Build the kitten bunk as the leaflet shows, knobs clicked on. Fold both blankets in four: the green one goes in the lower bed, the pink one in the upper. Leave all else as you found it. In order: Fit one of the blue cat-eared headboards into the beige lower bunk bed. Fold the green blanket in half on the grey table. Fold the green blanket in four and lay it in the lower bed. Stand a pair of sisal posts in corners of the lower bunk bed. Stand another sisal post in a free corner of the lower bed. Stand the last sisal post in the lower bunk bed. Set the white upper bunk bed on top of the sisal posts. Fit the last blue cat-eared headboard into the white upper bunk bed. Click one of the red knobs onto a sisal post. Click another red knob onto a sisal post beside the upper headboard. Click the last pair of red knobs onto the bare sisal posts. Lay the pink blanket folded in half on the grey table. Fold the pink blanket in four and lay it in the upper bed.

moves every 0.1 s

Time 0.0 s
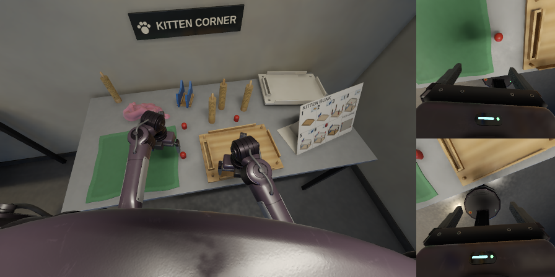C558 R527665309500600500599500489110e558623225 L452673342500600500599500489110e447623253

R500499499 L500499499
B501503502
B504511506
B507522512
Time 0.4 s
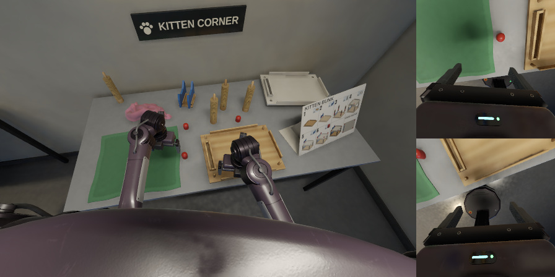C558 R526665310499600500599501489110e557623226 L451673343499600500599501489110e446623254

B510532518
R494500501 B513541523
B515548527
B516553530
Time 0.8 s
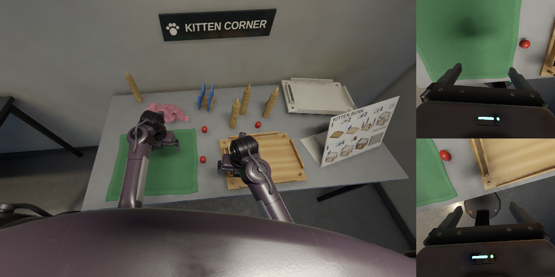C558 R526665309500600500599500489110e561623224 L451673342500600500599500489110e450623252

B517556531
B518557532
B517556532
B516553530
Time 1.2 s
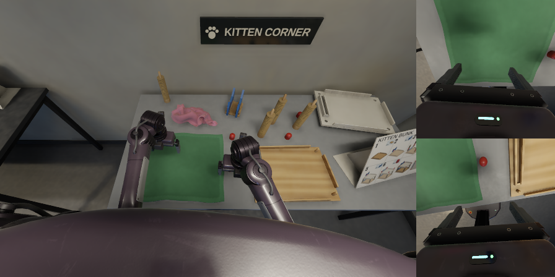C558 R527665309500600500599500489110e561623223 L452673342500600500599500489110e450623252

B515548527
B513541523
B510532518
B507522513
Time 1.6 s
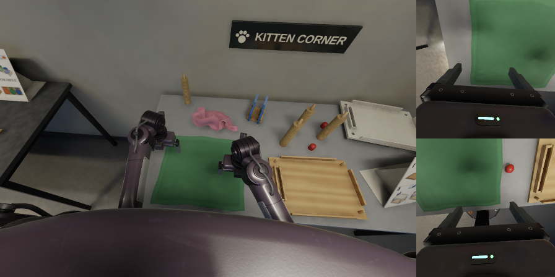C558 R528665309500600500599499489110e561623223 L453673341500600500599499489110e450623251

B504512507
hold
hold
hold
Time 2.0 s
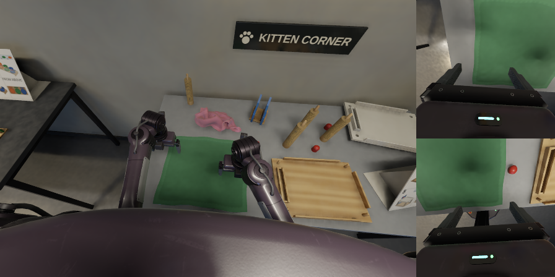C558 R527665309500600500599500489110e558623225 L452673342500600500599500489110e447623253

hold
hold
hold
hold
